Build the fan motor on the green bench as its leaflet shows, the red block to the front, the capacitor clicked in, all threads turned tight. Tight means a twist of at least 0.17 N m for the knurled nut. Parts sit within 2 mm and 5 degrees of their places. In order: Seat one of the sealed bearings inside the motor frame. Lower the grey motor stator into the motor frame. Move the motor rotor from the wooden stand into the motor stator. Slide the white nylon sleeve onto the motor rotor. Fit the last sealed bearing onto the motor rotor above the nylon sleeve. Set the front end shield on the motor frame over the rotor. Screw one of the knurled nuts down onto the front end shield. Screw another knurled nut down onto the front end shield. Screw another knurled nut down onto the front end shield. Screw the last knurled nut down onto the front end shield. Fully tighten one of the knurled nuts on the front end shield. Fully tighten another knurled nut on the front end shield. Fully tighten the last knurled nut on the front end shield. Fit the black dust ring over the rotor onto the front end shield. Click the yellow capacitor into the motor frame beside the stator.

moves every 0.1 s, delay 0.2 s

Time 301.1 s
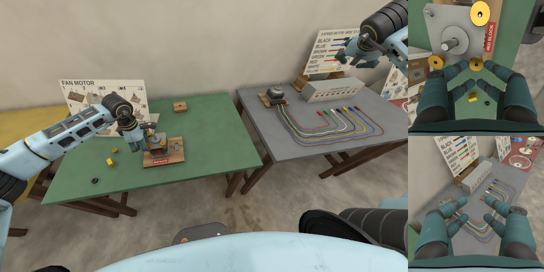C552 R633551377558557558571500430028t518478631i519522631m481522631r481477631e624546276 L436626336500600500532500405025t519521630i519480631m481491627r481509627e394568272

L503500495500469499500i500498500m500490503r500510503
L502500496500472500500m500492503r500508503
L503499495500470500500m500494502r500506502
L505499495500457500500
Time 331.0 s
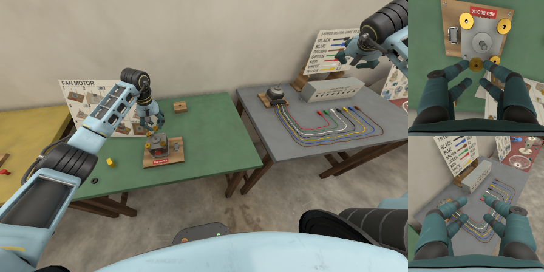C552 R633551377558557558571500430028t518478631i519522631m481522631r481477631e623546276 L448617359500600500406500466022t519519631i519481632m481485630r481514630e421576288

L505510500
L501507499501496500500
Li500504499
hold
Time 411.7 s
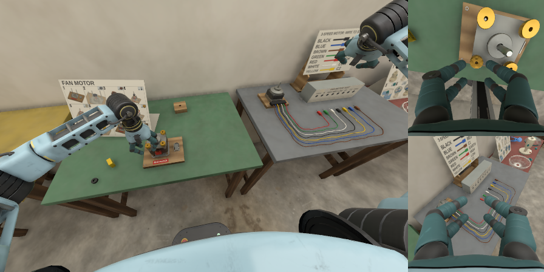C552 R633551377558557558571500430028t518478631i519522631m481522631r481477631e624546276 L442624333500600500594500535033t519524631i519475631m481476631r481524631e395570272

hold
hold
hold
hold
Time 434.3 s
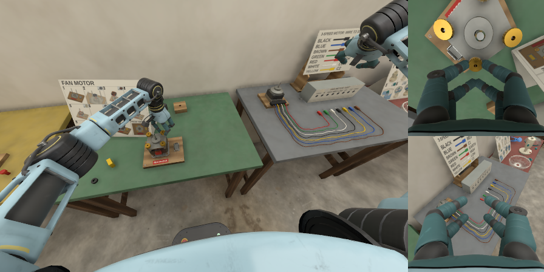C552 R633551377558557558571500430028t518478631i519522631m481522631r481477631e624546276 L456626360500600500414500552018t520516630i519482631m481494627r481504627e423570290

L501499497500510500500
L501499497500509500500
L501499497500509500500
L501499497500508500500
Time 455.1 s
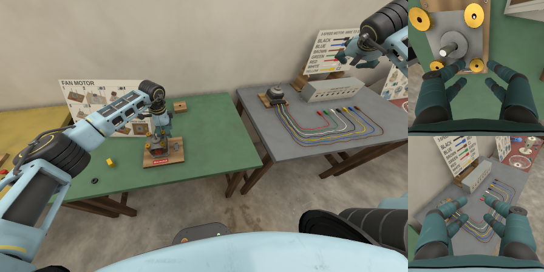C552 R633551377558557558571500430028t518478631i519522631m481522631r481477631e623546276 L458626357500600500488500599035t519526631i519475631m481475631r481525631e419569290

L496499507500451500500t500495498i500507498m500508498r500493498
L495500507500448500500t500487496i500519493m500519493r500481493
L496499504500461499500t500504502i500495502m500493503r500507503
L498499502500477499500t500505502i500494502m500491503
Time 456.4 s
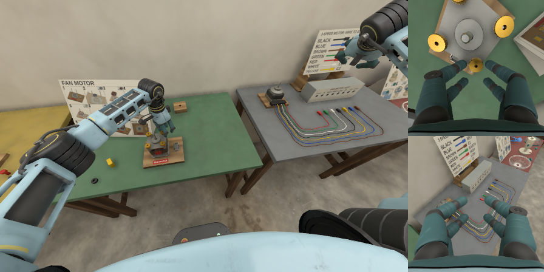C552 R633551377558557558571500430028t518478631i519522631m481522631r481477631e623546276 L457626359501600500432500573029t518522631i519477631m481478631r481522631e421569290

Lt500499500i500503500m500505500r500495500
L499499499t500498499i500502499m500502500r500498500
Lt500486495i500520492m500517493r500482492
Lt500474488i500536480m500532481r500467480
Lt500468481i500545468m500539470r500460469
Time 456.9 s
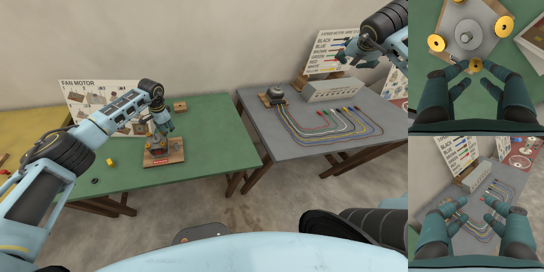C552 R633551377558557558571500430028t518478631i519522631m481522631r481477631e623546276 L457626359501600500432500573022t518519632i519480632m481484631r481515631e422569291

L500499499500501500500t500471483i500543470m500529478r500472478
L500499498500504500500t500472485i500542473m500527481r500473481
L501499498500508500500t500474486m500526482r500474481
L501499497501511500500
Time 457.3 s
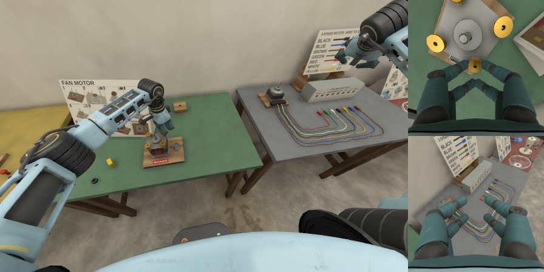C552 R633551377558557558571500430028t518478631i519522631m481522631r481477631e624546276 L457626359501600500432501574018t519515630i519482631m481494626r481504626e422569291

L501499497501511500500
L500499497500509500500
L500499497500505500500
Lt499474487i500541474r500475482
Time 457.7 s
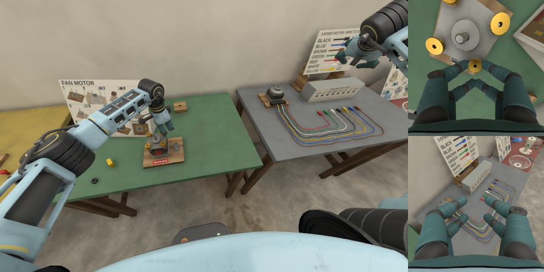C552 R633551377558557558571500430028t518478631i519522631m481522631r481477631e624546276 L457626359501600500440500580018t519515630i519482631m481494626r481504626e421569290

hold
hold
L500499497500507500500m500525483r500475483
L501499496500513500500t500474487i500540475
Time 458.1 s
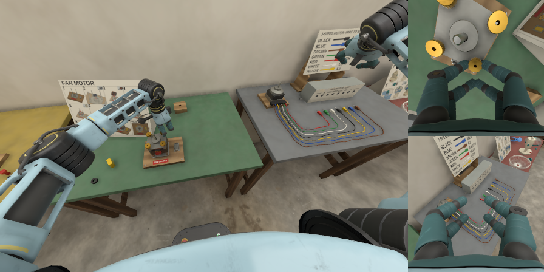C552 R633551376558557558571500430028t518478631i519522631m481522631r481477631e624546276 L457626359501600500443500582018t519516630i519482631m481494626r481504626e421569290

L501499496500513500500
hold
Lt499475487i500539476m500524484r500476483
Lt498475488m500524485r500477484
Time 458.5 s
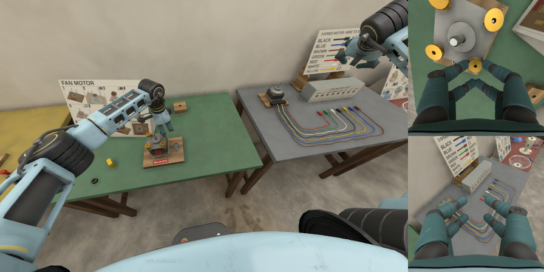C552 R633551376558557558571500430028t518478631i519522631m481522631r481477631e624546276 L458626358501600500451501587018t520516630i519482631m481494627r481504627e421569290

Lt498476488i501538477
Li501538477
hold
Li501538477m500523485r500478485
Lt499482492i501530485m500518490r500483490
Lt500494498i500511496m500506497r500494497
Lt500501500i500499500m500499500r500501500
Lt500503500i500497500m500497500r500503500
Lt500504500i500495500m500495500r500505500
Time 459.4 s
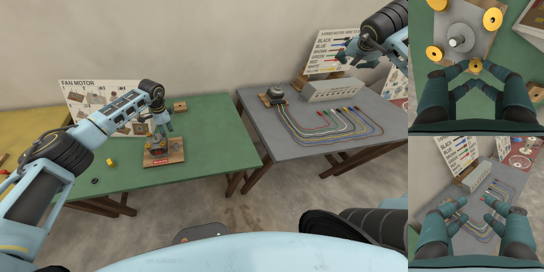C552 R633551376558557558571500430028t518478631i519522631m481522631r481477631e624546276 L458626358501600500453501588019t520517631i519482631m481493627r481505627e421569290

L499499499t499505500i500494500m500490502r500511502
Lt499505500i500497500m500489503r500513503
L499499499t499502500i500499500m500490503r500512503
Li500501500m500493502
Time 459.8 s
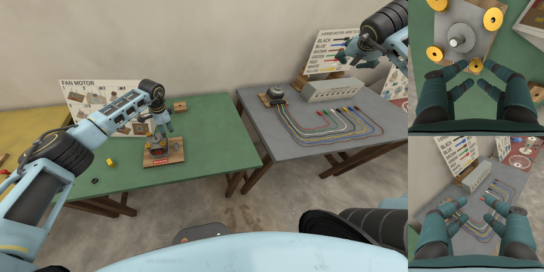C552 R633551377558557558571500430028t518478631i519522631m481522631r481477631e623546276 L458626358501600500453501589031t519523631i519476631m481485629r481514629e421569290

Lr500505501
Lt500499500
Lm500498500
hold
hold
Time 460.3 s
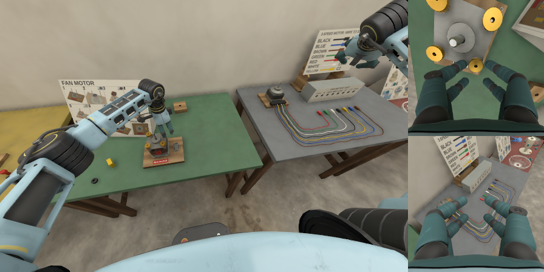C552 R633551377558557558571500430028t518478631i519522631m481522631r481477631e623546276 L458626358501600500453501589030t519523631i519477631m481478631r481522631e421569290

L499493498
L499486498
L499474498
L499465499
L499465499
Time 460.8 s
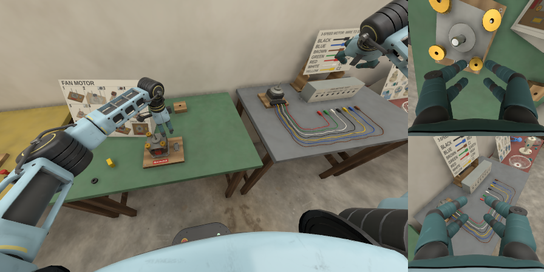C552 R633551377558557558571500430028t518478631i519522631m481522631r481477631e623546276 L458623358501600500453500588030t519523631i519477631m481477631r481522631e420568290

L500471498
L500481498
hold
L499495499
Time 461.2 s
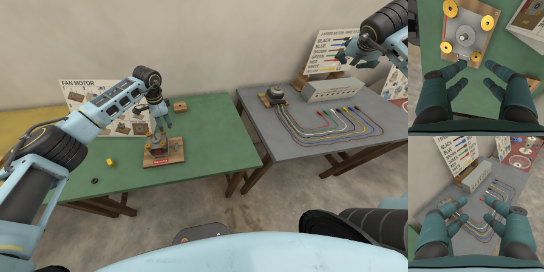C552 R633551377558557558571500430028t518478631i519522631m481522631r481477631e623546276 L458613358501600500454500589030t519523631i519477631m481477631r481522631e420564291

hold
hold
hold
Lr500501501
Lt500506502i500494501m500494502r500507502
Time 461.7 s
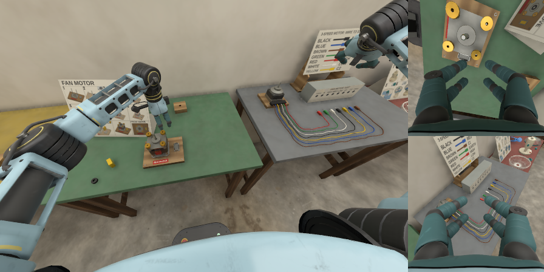C552 R633551377558557558571500430028t518478631i519522631m481522631r481477631e623546276 L458612358501600500453501589030t519523631i519477631m481477631r481523631e420563291

Lt500520504i500480503m500480504r500520504
Lt500531502i500466502m500466502r500534502
Lt500536498i500463499m500463499r500537499
Lt500526497i500472497m500472497r500528497
Lt500515497
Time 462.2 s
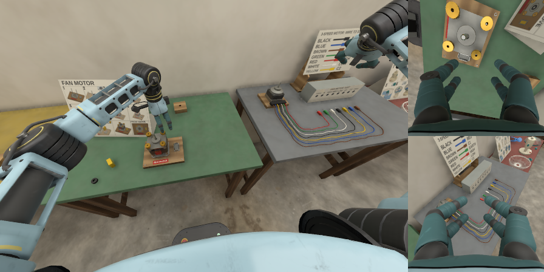C552 R633551377558557558571500430028t518478631i519522631m481522631r481477631e623546276 L458612358501600500453501589074t519546635i519455635m481456635r481544635e420563291

Lm500493498
hold
L499499498
L499493498
L499485498t500494500i500506500m500506500r500494500
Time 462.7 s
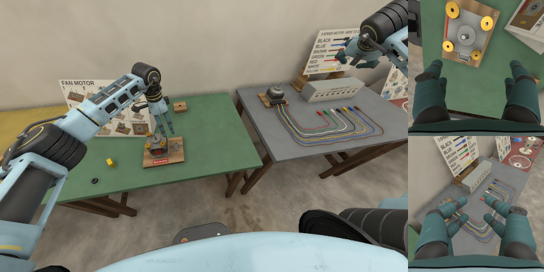C552 R633551377558557558571500430028t518478631i519522631m481522631r481477631e623546276 L458612358501600500453501589112t519566631i519434632m481434631r481566632e420563291

L499472499t500488500i500512500m500512500r500488500
L499462498t500488500
L499462498t500489499i500510499m500511499r500490499
L499468498t500489499i500510499m500510499r500491499
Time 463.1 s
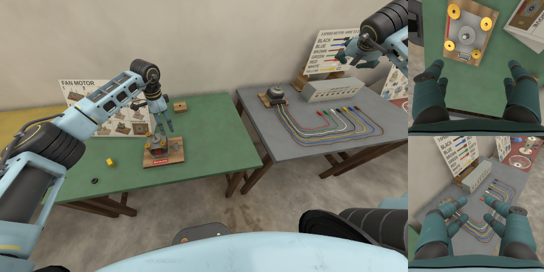C552 R633551377558557558571500430028t518478631i519522631m481522631r481477631e624546276 L458609358501600500453500588106t519561631i519439632m481439632r481561632e419562292

L499479498t500488495i500510499m500511498r500490499
Lt500487488i500511493m500512491r500489493
Lt500483483i500513487m500514486r500488488
Lt500486485i500517482m500516483r500483482
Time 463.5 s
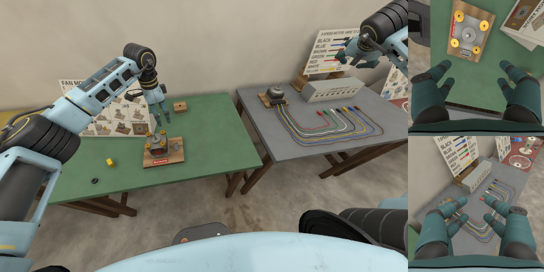C552 R633551377558557558571500430028t518478631i519522631m481522631r481477631e623546276 L458598358501600500453500588075t519544629i519453631m481454630r481547631e420557292

Lt500489489i500514485m500513486r500486485
Lt500491494i500511489m500510490r500489489
Lt500492497i500509493m500509494r500491493
Lt500497499i500508496m500508497r500492496
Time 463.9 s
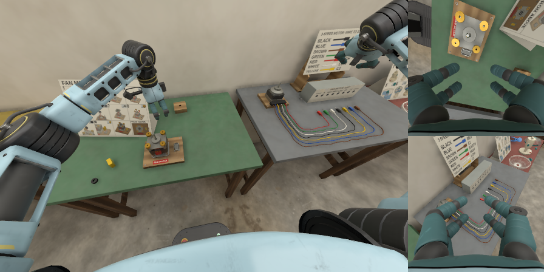C552 R633551377558557558571500430028t518478631i519522631m481522631r481477631e623546276 L458597358501600500453501588040t519527611i519470614m481471614r481530615e420557292

L500500499t500497499i500502498m500503498r500498498
L503502498500503498500i500504499m500503499r500498499
L508507496501508495500i500502499m500502499r500498499e500510499
L514512493501514491500t500497498i500506497m500506497r500494497e499519497
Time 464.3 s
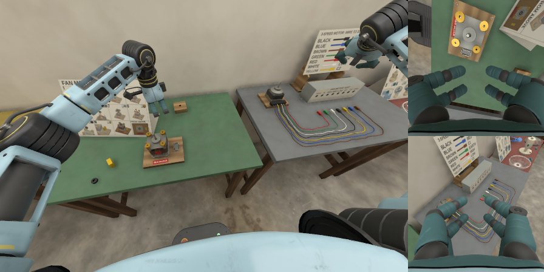C552 R633551377558557558571500430028t518478631i519522631m481522631r481477631e623546276 L458597358501600500453501589028t519521609i519478609m481478610r481523610e420557292

L520516490502519486500t500499500i500502499m500502499r500497499e498530494
L524519487503525481500t500501500i500500501m500500501r500499500e497538491
L526521485506529477500e495545486
L524520484510531474500t500501501i500499501e494551480
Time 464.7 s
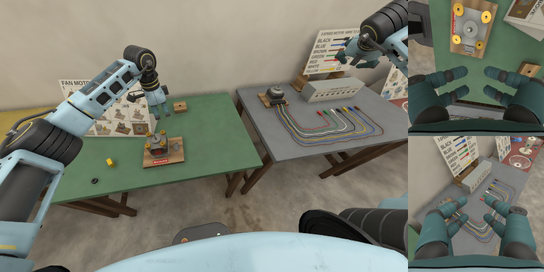C552 R633551377558557558571500430028t518478631i519522631m481522631r481477631e623546276 L462600357508600500465503593021t518519608i519481608m481482608r481519608e419561292

L518518484516532472500m500499500e493557473
L508515484522531471500e492561464
L494514485528528472500e492563455
L476513486534523475500e492563446
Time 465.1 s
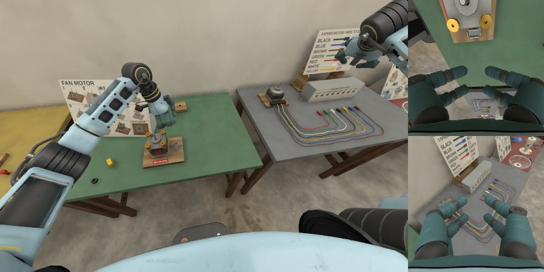C552 R633551377558557558571500430028t518478631i519522631m481522631r481477631e623546276 L471607352538592502501497600024t518520609i519480609m481480609r481520609e417581283

L457514485539518481500e493560436
L438516482543513489500e493555428
L419518476545507499500e494547420
L405520468545503511500e495538415
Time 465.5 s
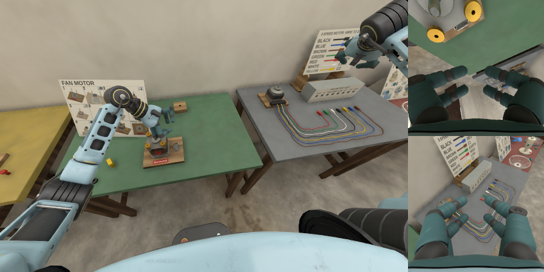C552 R633551377558557558571500430028t518478631i519522631m481522631r481477631e623546276 L467610349561577517520465591024t518520609i519480609m481480609r481520609e414596271

L394519458542501522500e495527411
L389516447538500533500e496516410
L389510439533501541500e496505412
L395503433527503548500e496496415
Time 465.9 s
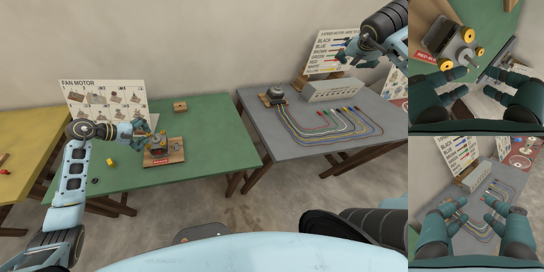C552 R633551377558557558571500430028t518478631i519522631m481522631r481477631e624546276 L436616340558564551530425559024t518520609i519480609m481480609r481520609e412611238

L405495430520505552500e496487421
L417487432514508554500e496481428
L431480437508509553500e497477437
L444476444504511550500e497475446
